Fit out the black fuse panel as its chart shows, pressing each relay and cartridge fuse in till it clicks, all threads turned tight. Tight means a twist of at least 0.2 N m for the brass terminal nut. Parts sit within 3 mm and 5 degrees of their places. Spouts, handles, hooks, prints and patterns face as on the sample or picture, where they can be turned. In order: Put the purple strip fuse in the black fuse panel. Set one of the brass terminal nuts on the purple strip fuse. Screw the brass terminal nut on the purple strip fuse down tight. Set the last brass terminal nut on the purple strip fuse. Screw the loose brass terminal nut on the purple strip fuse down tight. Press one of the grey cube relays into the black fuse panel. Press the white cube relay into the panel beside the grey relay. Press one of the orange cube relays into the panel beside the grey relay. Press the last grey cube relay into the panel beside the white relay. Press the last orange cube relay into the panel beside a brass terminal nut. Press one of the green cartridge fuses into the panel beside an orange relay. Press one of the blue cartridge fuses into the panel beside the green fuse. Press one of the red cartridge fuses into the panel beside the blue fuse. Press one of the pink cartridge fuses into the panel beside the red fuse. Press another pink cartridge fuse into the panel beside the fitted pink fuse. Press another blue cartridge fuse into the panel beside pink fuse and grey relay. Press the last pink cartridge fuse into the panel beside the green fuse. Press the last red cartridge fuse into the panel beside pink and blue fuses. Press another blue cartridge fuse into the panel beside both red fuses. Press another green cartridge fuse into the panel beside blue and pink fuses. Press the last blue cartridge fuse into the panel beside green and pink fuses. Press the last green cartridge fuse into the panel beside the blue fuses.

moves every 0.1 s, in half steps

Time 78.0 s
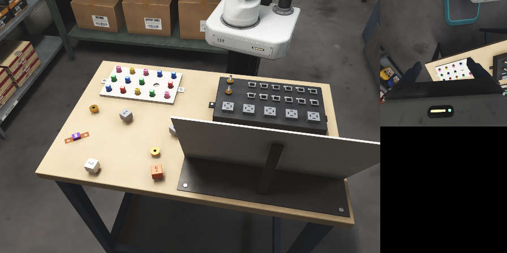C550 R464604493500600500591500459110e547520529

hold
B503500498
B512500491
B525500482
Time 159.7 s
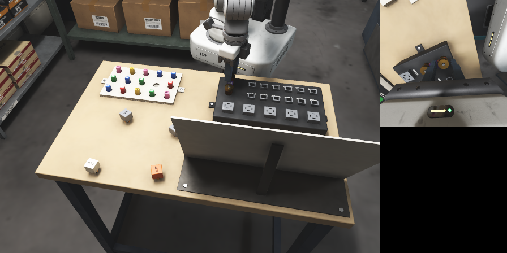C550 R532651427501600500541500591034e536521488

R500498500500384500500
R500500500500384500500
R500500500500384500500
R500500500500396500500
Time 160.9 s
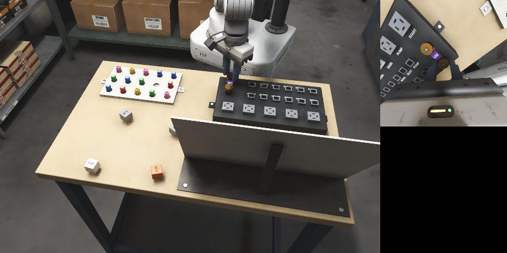C550 R532651427501600500437500578025e536521488

hold
hold
hold
R500500503500516500500
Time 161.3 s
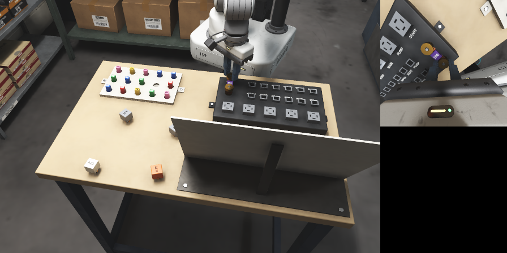C550 R532651427501600500437500578024e536521488

R500500503500542500500
R500500503500572500500
R502500501500596500500
R500500500500608500500
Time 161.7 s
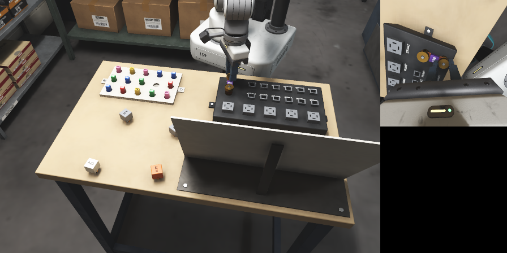C550 R532651427501600500485500599024e536521488

R500500500500612500500
R500500500500614500500
R500500500500614500500
R500500500500614500500
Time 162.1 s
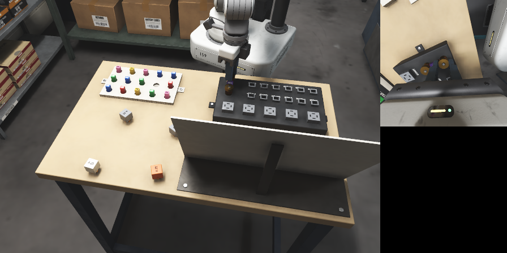C550 R532651427501600499559500581024e536521488

R500500500500612500500
R500500500500612500500
R500500500500612500500
R500500500500614500500
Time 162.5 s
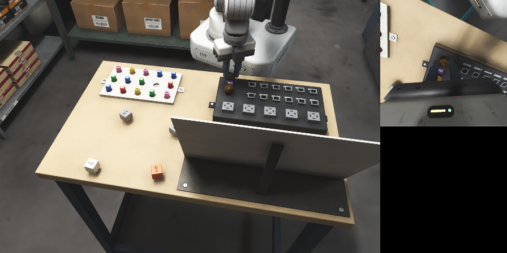C550 R532651427500600499599500517024e536521488

R500500500500614500500
R500500500500614500500
R500500500500612500500
R500500500500612500500
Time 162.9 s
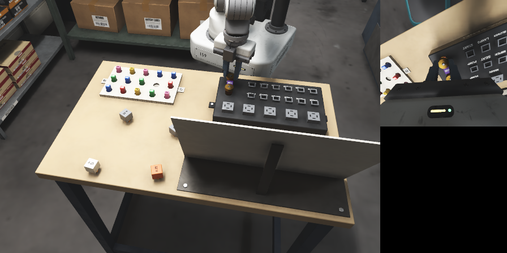C550 R532651427500600500582500443024e536521488

R499500502500614500500
R499500502500614500500
R499500502500614500500
R499500502500596500500
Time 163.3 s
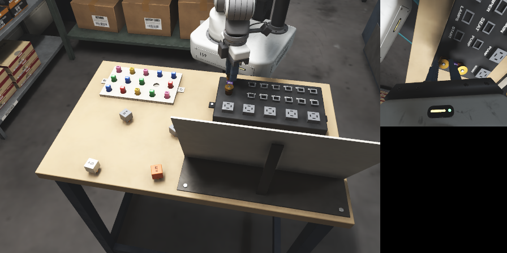C550 R532651427500600500518500402024e536521488

R499500502500568500500
R499500502500544500500
R499500502500536500500
R499500502500534500500
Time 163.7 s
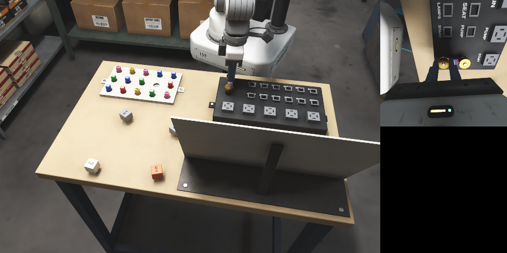C550 R532651427500600500486500401024e536521488

R499500502500534500500
R499500502500534500500
R499500502500534500500
R499500502500534500500
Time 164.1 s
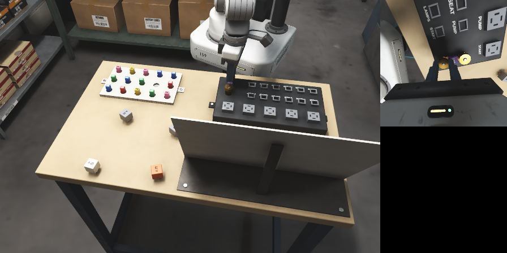C550 R532651427500600500463500407024e536521488

R499500502500534500500
R499500502500530500500
R500500500500498500500
hold
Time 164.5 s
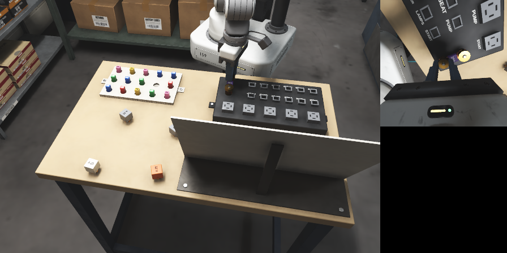C550 R532651427500600500455500411024e536521488

hold
hold
hold
R500500500500512500500
R499498502500522500500
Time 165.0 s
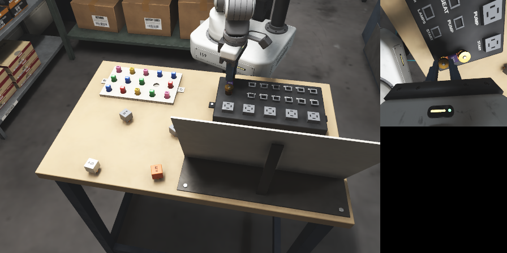C550 R532651427500600500454500411024e536521488

R499498502500520500500
R499498502500512500500
hold
hold
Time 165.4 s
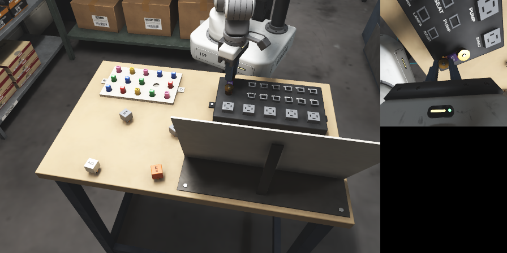C550 R532651427500600500447500415024e536521488

R499498502500502500510
hold
hold
hold
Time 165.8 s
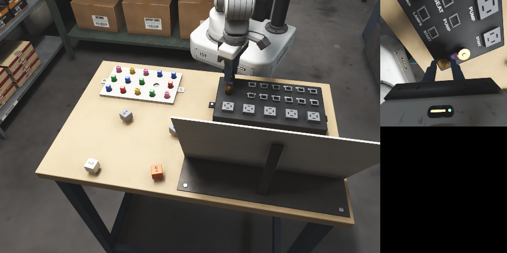C550 R532651427500600500446500416034e536521488

R500496500
R491478498
R478460492500502500508
R444464480
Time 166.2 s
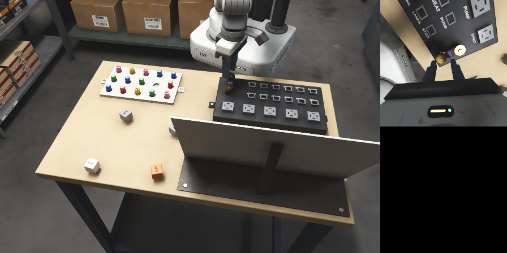C550 R529646426500600500445500416035e536521491

R413484468500504500500
R392504462
R386512459502504501500
R385516461502504501500
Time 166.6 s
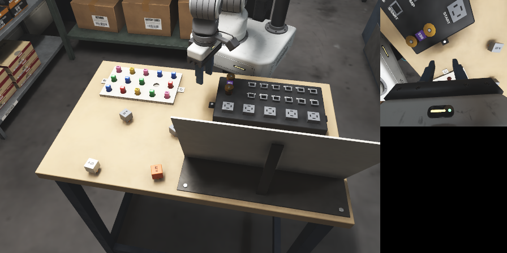C550 R508646419500600501443501418042e530522484

R383516460499504502500
R383518460499504502500
R386516459499504502500
R386518459502504501500
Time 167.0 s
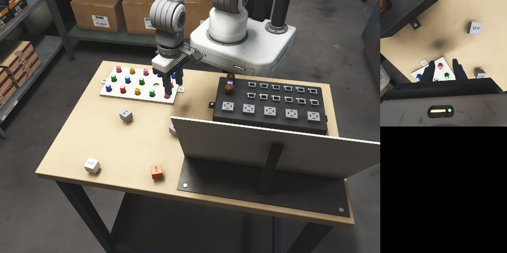C550 R485649411501600500441501419042e520527472

R385516458502504501500
R383516460499504502500
R386516459499504502500
R394518463499504502500
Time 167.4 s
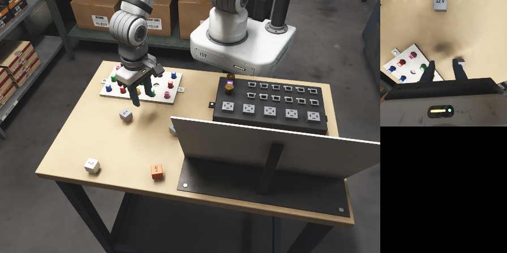C550 R462653403501600501439501421042e507534463

R407520466
R434524477
R460526486
R484518495
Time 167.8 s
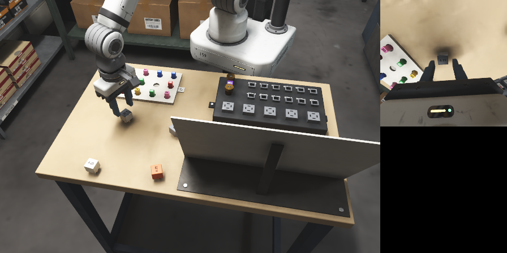C550 R450658399500600500438501421042e497541456

hold
R500500500
R500500500500502500500
hold
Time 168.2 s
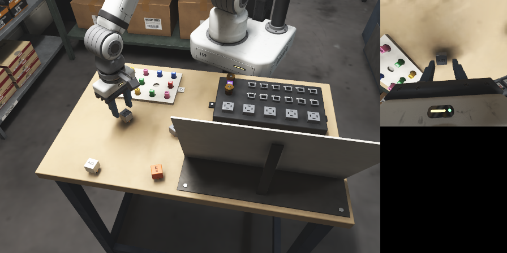C550 R449658398500600500438500422042e497542456

R502500501
R504506501
R509518502500502500500
R510528503
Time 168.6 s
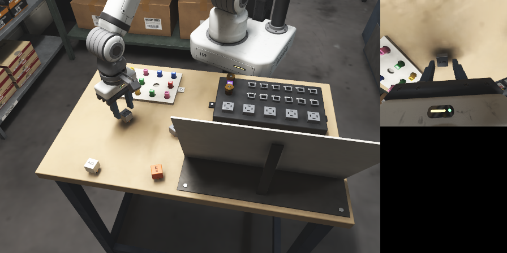C550 R451660399500600500437500422042e497542455

R507530503500502500500
R503524500500502500497
R500514500
hold
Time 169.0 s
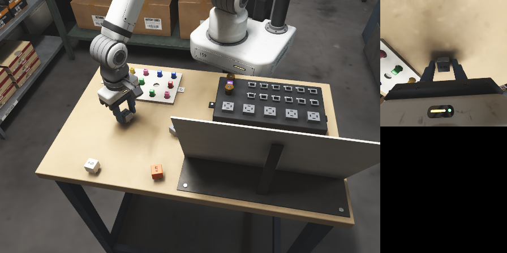C550 R451665399500600501436501423039e496544453

hold
R500500500
R500500500500500500461
hold
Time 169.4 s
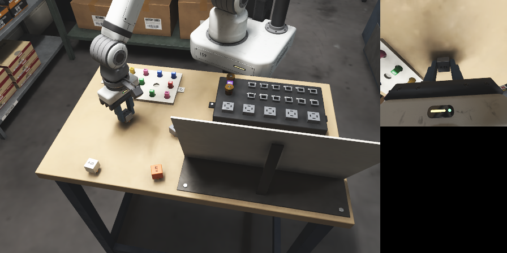C550 R451665399500600500436500423028e496544453

hold
hold
R503484500500498500500
R508458499500494500500
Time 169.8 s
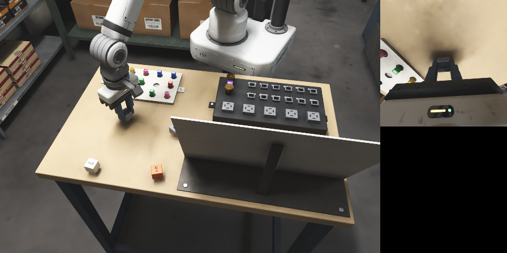C550 R451663399500600501437501422026e496544454

R524438499500486500500
R547436497500476500500
R565450496500466500500
R575468494500462500500
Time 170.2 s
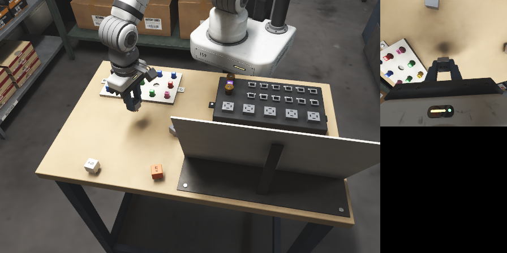C550 R461652398500600500452500412026e504537459

R576484495500460500500
R578492493500460500500
R578492493501458498500
R579492495501458498500
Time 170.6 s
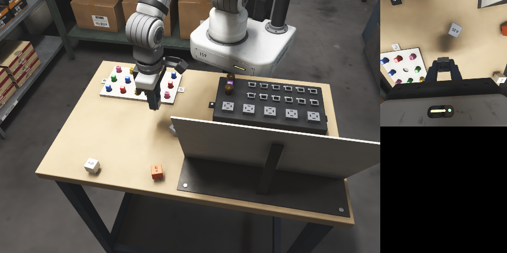C550 R477650397500600501479500402026e512533461

R576492495500460500500
R578492496500460500500
R578490493500460500500
R578492493501460498500
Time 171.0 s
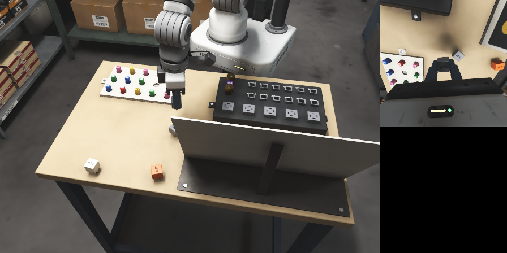C550 R492648395499600500507500400026e519531463

R578492493500460497500
R578494493500460497500
R578492493500460500500
R578492493500460500500
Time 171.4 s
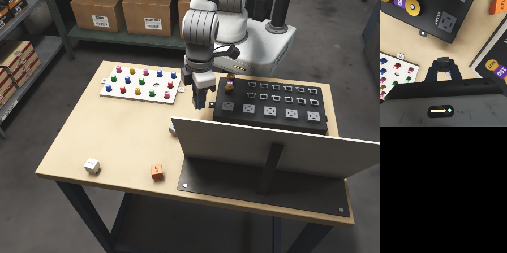C550 R508647394499600500534501406026e526529464

R579492495500460500500
R578492493498460499500
R578492493500460500500
R576492495501460498500
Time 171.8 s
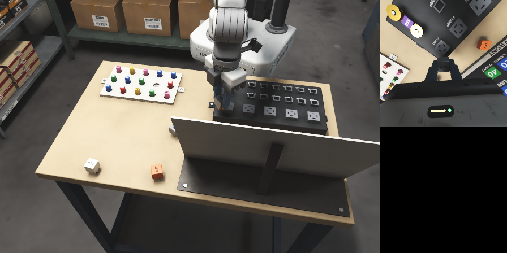C550 R524645393499600500559501419026e532528466

R576492495501458498500
R578492493501458498500
R578490493500460500500
R578492493500460500500
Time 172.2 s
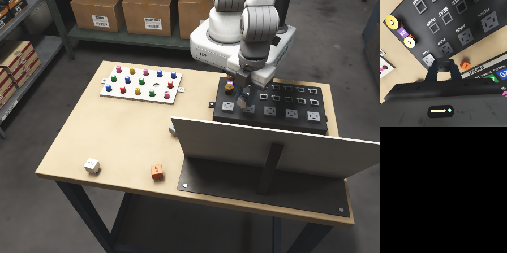C550 R539644391499600500579501439026e537528466

R578492493498460499500
R578492493500460497500
R578492493501460498500
R578492493500460500500
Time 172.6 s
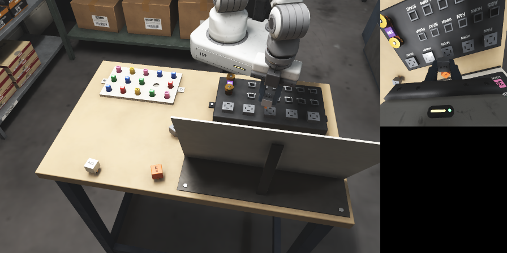C550 R555642390499600500593501464026e542528465

R580496493500464500500
R585504494500472500500
R572516494500482500500
R545530495500490500500
